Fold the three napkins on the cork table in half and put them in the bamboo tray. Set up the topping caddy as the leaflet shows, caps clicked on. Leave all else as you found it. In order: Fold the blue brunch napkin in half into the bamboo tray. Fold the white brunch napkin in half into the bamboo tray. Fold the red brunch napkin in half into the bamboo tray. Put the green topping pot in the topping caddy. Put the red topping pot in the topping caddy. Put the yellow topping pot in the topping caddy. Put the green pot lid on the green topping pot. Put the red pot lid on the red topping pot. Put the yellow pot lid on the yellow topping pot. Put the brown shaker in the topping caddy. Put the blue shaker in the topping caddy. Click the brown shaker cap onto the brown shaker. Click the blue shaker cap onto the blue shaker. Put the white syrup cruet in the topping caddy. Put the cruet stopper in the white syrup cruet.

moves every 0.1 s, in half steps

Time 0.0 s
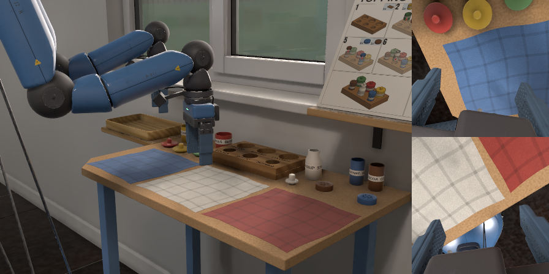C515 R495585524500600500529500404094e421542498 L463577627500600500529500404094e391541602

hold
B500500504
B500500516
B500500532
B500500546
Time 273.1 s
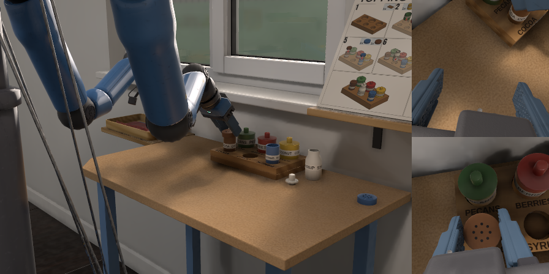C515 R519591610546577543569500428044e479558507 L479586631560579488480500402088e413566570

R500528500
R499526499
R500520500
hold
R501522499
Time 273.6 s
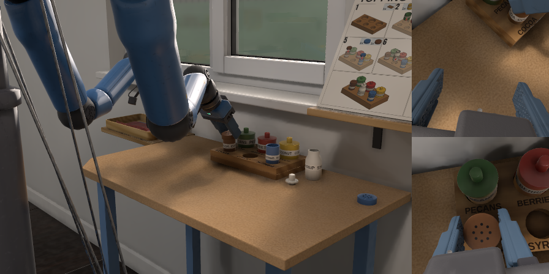C515 R518593610544578543569501428044e480558507 L479585631560579488480500402088e413566570

R503524500
R501526499
R501526499
R501528499
R501528499
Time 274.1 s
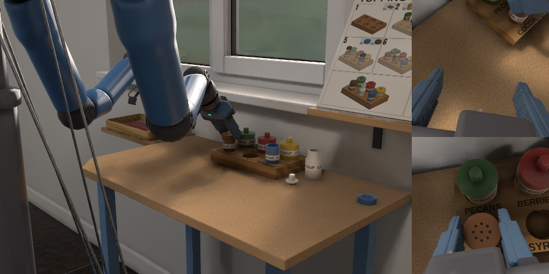C515 R519593610545578543569501428044e480558507 L479585631560579488480501402088e413566570

R501530499
hold
R500532497
R500534497
R500536497
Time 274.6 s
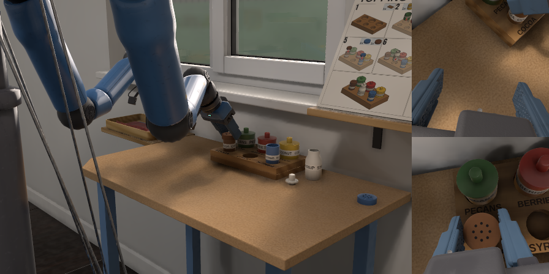C515 R519594610545578544569501428044e480558507 L479585631560579488480501402088e413566570

R500538497
R500540497
hold
R502504504499500501500
hold
hold
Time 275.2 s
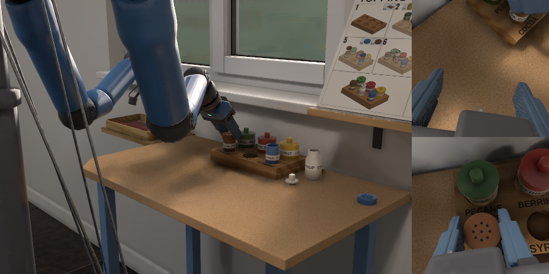C515 R519594611545578543569501428044e480558507 L480586632560579488480500402088e413566570

R501504501
hold
hold
R501502501
R501498501
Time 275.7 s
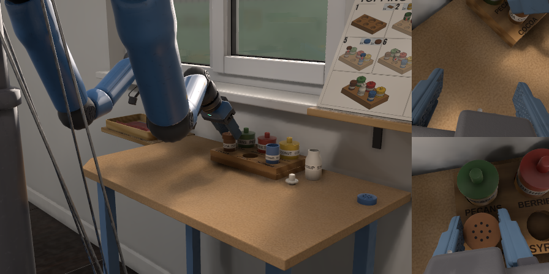C515 R519594611545578544569501428044e480558507 L479586632560579488480500402088e413566570

R500494503
R500492503501500499500
R500492500
hold
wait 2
R499502501
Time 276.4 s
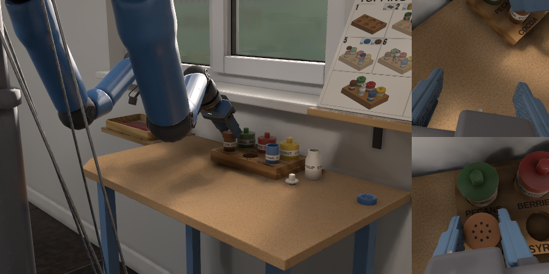C515 R519593611545578544569501428044e480558507 L480586632560579488480500402088e413566570

R499504501
R500506500
R500506500
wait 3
R500500500500500500516
hold
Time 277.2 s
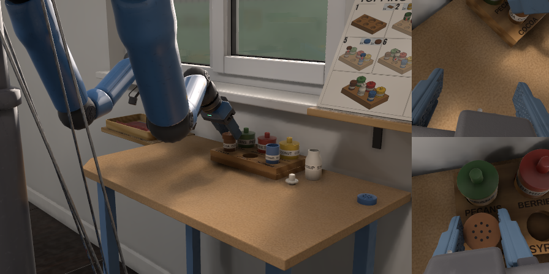C515 R519594611545577544569501427044e480558507 L480586632560579488480500402088e413566570

hold
hold
hold
hold
hold
hold
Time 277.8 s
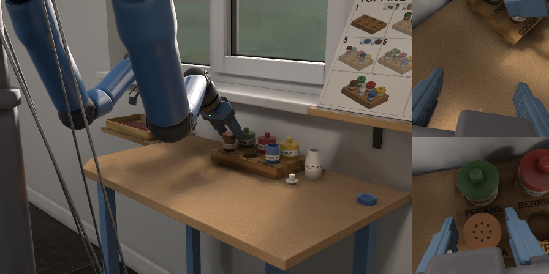C515 R519594611545577544569501427060e480558507 L480586632560579488480500402088e413566570

R491482492499500501500
R482466481
R478466468497500500500
R480476457
R497488436499500501500
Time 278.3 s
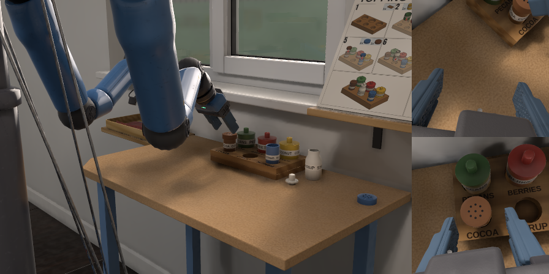C515 R514587602545578543569500428060e478561502 L479586632560579488480500402088e413566570

R515498418
R531500411
R541500415
R544502424
R545506429
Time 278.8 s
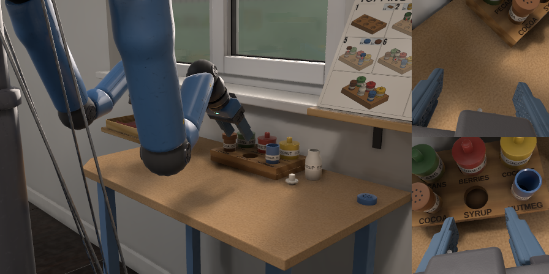C515 R524587579544579543569501428060e479569484 L480586632560579488480500402088e413566570

R546508434
R548510435
R550512432
R550514432
R552516433
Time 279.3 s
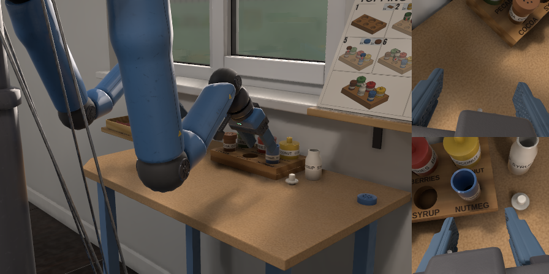C515 R538590561544579543569501428060e478573470 L480586632560579488480500402088e413566570

R553516435
R555516436
R553516438
R555514439
R558514439
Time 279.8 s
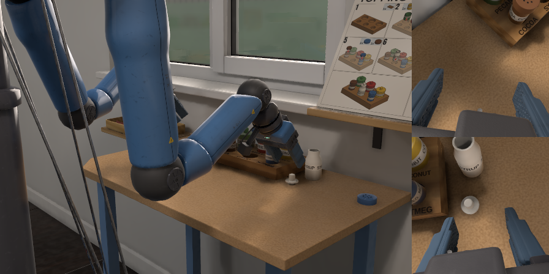C515 R553595543544579543569501428060e476574462 L480586632560579488480500402088e413566570

R559514440
R559514440
R562514443
R563514444
R562514446
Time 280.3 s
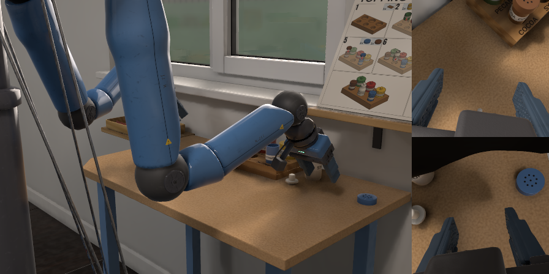C515 R569598528544579543569501428060e479574461 L480586632560579488480500402088e413566570

R564514450
R565516457
R564516467
R555514480
R542510490
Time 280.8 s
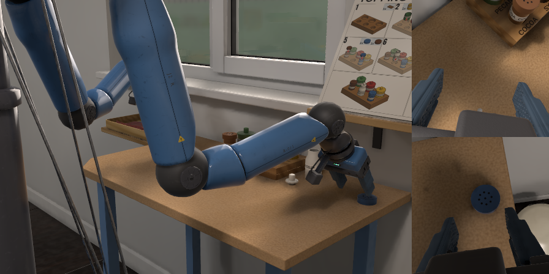C515 R587603518544579543569501428060e488572463 L480586632560579488480500402088e413566570

R523504497
R506500500
hold
hold
hold
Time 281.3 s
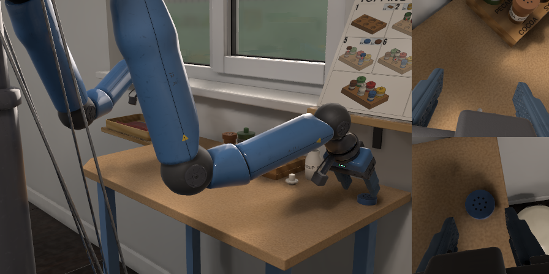C515 R589603518544579543569500428060e490572464 L480586632560579488480500402088e413566570

R509506508
R519512518500502500500
R525520523
R526522525499500499497
R522522521
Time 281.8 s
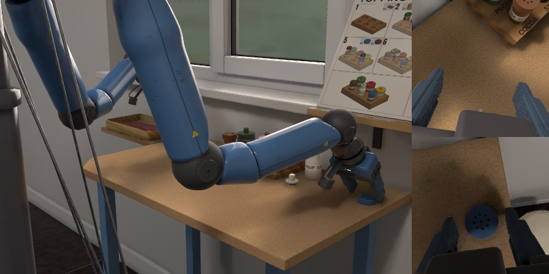C515 R595608523545579542569500427060e495570466 L480586632560579488480500402088e413566570

R516520515500500500496
R509516508
R503510503
hold
R500500500
hold
R500500500
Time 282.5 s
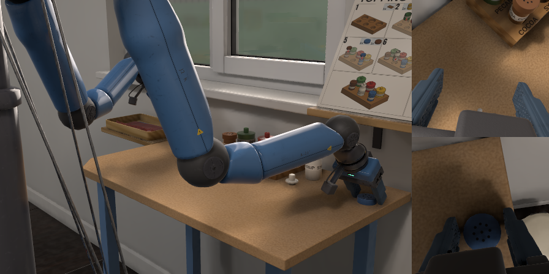C515 R596611525545579542568500427056e497570468 L480586632560579488480500402088e413566570

R500500500500500500460
R500500500500500500460
R499500499500500500460
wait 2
R500498500500500500460
R500498500500500500490
R500498500500500500490
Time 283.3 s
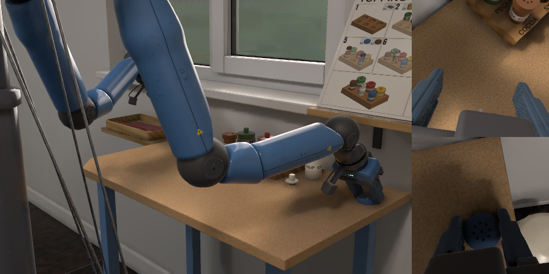C515 R596612525545579542568500427043e497570468 L480586632560579488480500402088e413566570

R500500500500500500490
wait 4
R496490496
R486480489
R461472483
R440468482
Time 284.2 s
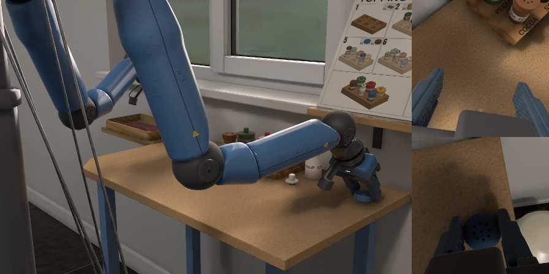C515 R592608523545579542568500427043e493571466 L480586632560579488480500402088e413566570

R429466494
R425468509
R426472529
R429474546
R431476556
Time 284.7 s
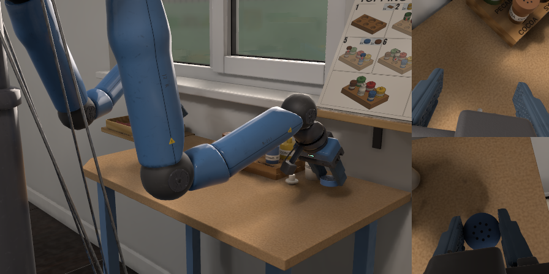C515 R574600526545579542568500427043e480573462 L479586632560579488480500402088e413566570

R432474560
R435472560
R440470561
R447468568
R454464572
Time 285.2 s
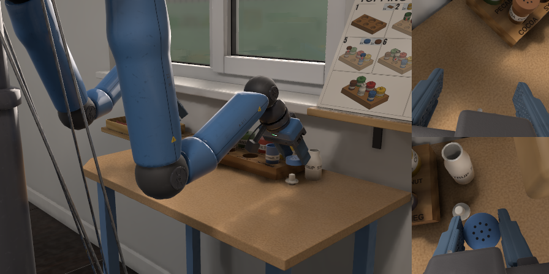C515 R556592543545579542568499427043e479573464 L480586632560579488480500402088e413566570

R461466576
R468474580
R477484586
R485494585
R494500579
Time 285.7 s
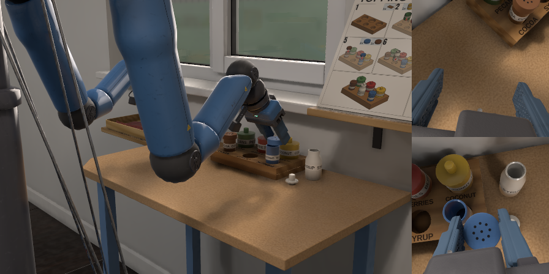C515 R547586568545579541568500427043e484570479 L480586632560579488480500402088e413566570

R501504569
R503508544
R502510521
R500506508
hold
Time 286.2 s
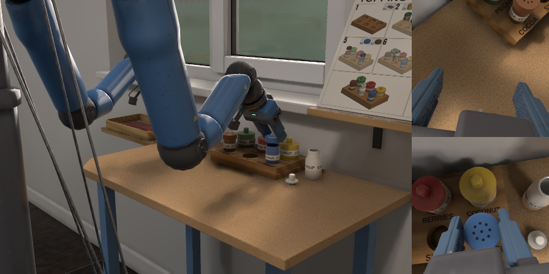C515 R547588579545579542568500427043e487567487 L480586632560579488480500402088e413566570

hold
hold
R499504499
R500506497
R500508497
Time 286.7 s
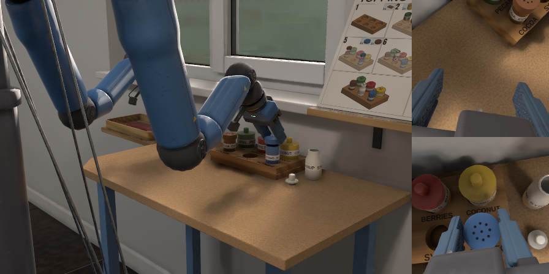C515 R547589578545579542568500427043e487568486 L480586632560579488480500402088e413566570

R500508500
R500508500
R500506500
R500504500
R500504500
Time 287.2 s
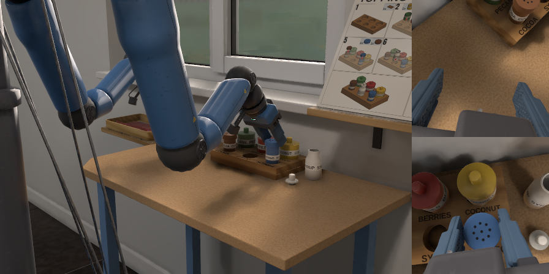C515 R547591578545579542568500427043e486568486 L480586632560579488480500402088e413566570

R499504499
R499504499
R500502500
R500504500
R500504500
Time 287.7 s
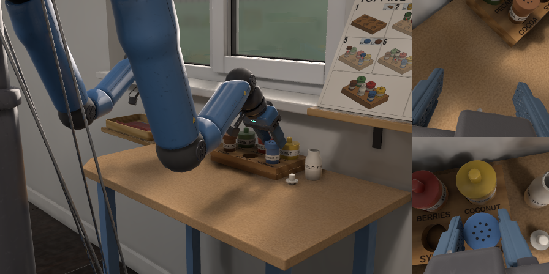C515 R547592578545579542568500427043e486568485 L480586632560579488480500402088e413566570

R500504500
R500504500
R500504500
hold
R499502499
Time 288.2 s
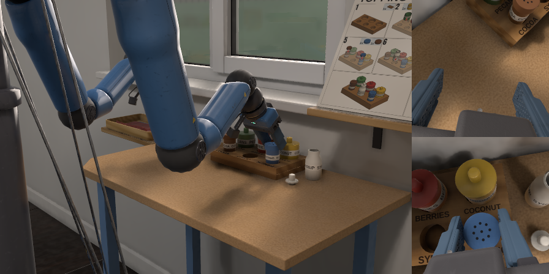C515 R547593579545579542568500427043e486568485 L480586632560579488480500402088e413566570

R499504499
R500506500
R500508500500500500500
R500510500
R500512500
R500514500
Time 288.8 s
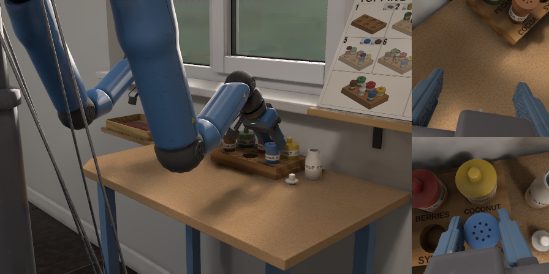C515 R547593579545578543568500427043e486568485 L479586632560579488480500402088e413566570

R500516497
R500518497
R501520499
R500520500
R500522500
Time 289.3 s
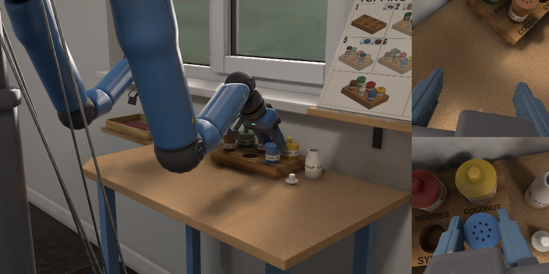C515 R547593578546578543568500427043e486568485 L479586631560579488480500402088e413566570

R500524500
R500526500
R500528497
R500530497
R500532500
R500534500
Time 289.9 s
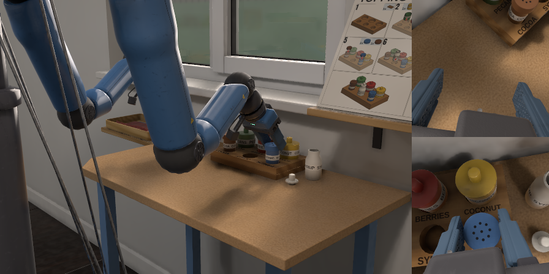C515 R547593579546577543568500427043e486568484 L479585631560579488480501402088e413566570

R500536497
R500538497
R501540499
R500542500
R501504501497500503500
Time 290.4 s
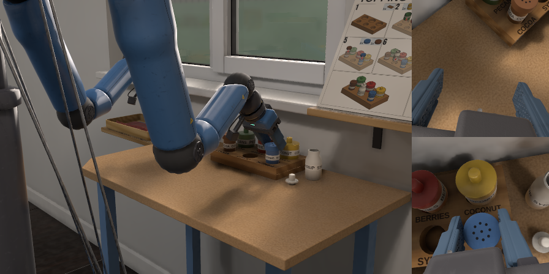C515 R547593579547577544568500427043e486568484 L479585631560579488480501402088e413566570

hold
L503502503
R500504497
hold
hold
